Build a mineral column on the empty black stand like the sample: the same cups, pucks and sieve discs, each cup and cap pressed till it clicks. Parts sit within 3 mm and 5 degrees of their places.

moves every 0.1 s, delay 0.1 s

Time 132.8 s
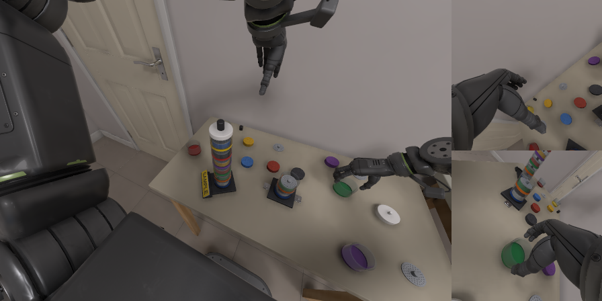C549 R600614311500600500410500544059t512503605i520574605m505574605r492534555l482533550e622551232 L525541339500600500456500410081t513510603i518411604m503410605r489410602l476412586e438499310

Rt500504500i500495500m500495500
Rt500504500i500495500m500495500
Rt501506500i500497500m500497500
Rt502522497i499490499m500491498r500500498l500500499
Rt503537492i498483498m500484496l500500498
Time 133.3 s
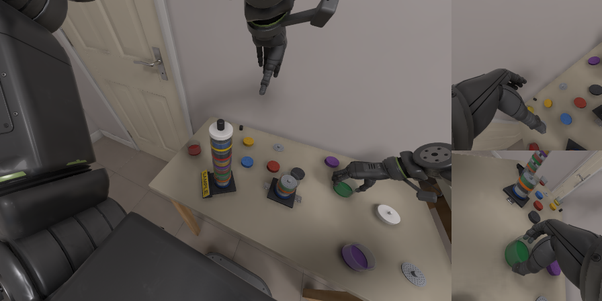C549 R600616311500600500410500544051t513506605i520570605m505570605r492534555l482533550e622551233 L525541339500600500456500410081t513510603i518411604m503410605r489410602l476412586e438499310

Rt503540489i498480497m500481495r500500498
Rt503541488i498478496m500478494r500500498l501500498
Rt503541487r500500498l501501498
Ri498478495r500500498
Rr500500498l500500498
hold
R498496500r500500498l500500498
R495489500
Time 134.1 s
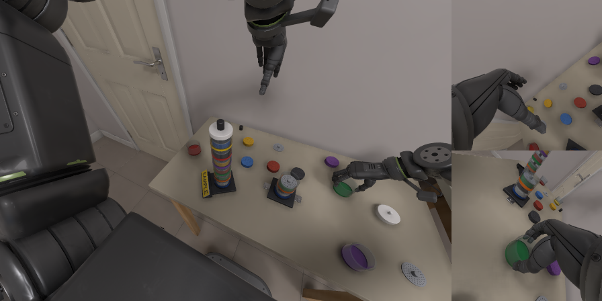C549 R600616311500600500410500544048t513508605i520568605m506569605r492534550l482533545e622551233 L525541339500600500456500410081t513510603i518411604m503410605r489410602l476412586e438499310

R487480499
R475472498r500501498l500501499
R462468497
R452465497500501500500
R447465497e496478505
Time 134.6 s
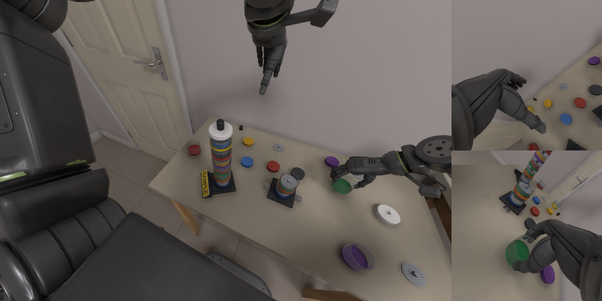C549 R592607311500600500410500544048t513508605i520568605m506569605r492535548l482535543e622546232 L525541339500600500456500410081t513510603i518411604m503410605r489410602l476412586e438499310

R444465497e494476509
R442466497e492475512
R441467497e490476515
R440469497e488476518
R439472497e486476521
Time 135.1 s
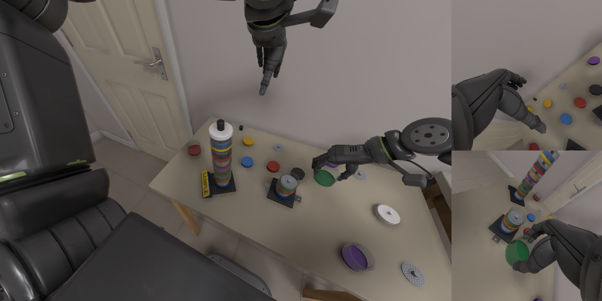C549 R569593310501600500410501544048t513508605i520568605m506569605r492535547l482535543e619536236 L525541339500600500456500410081t513510603i518411604m503410605r489410602l476412586e438499310

R442479497e485478522
R450489497
R463499497
R478507498
R490509498
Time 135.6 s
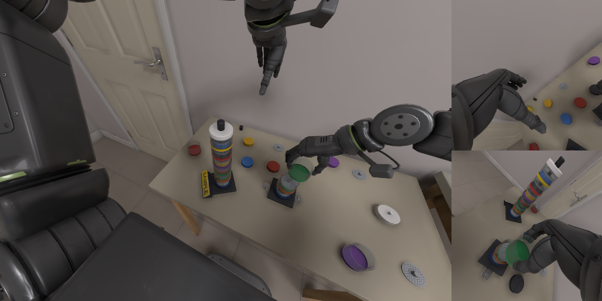C549 R549588309501600500410501544048t513508605i520568605m506569605r492535547l482535543e614529243 L525541339500600500456500410081t513510603i518411604m503410605r489410602l476412586e438499310

R497508499
R499505499
R500503499
hold
hold
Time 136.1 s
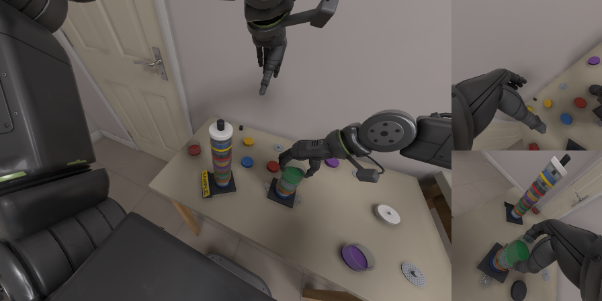C549 R548590309500600500410500544048t513508605i520568605m506569605r492535547l482535543e614530244 L525541339500600500456500410081t513510603i518411604m503410605r489410602l476412586e438499310

hold
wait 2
R499501498
R499503497
R499506497
R500507498
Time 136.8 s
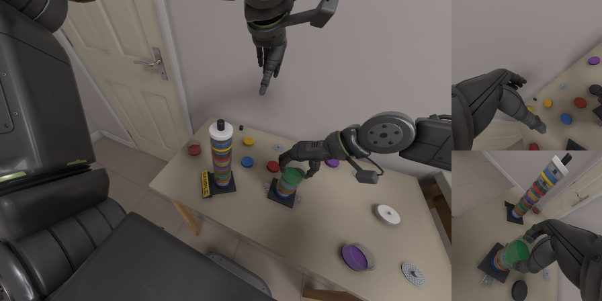C549 R548592309500600500410500544048t513508605i520568605m506569605r492535547l482535543e614531244 L525541339500600500456500410081t513510603i518411604m503410605r489410602l476412586e438499310

R500507499
R500506500
R499504499
R499502499
hold
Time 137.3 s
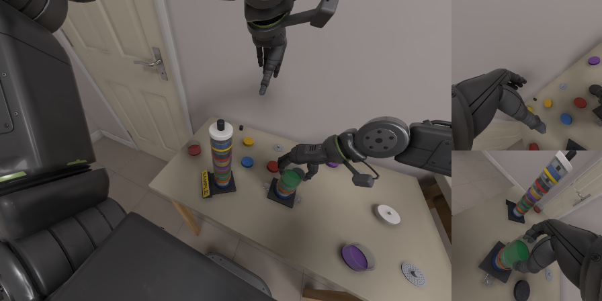C549 R548594309500600500410500544048t512508605i520568605m506569605r492535547l482535543e615532245 L525541339500600500456500410081t513510603i518411604m503410605r489410602l476412586e438499310

hold
Rt505541487r500501499
hold
R500501499
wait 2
R500502499
R500503499
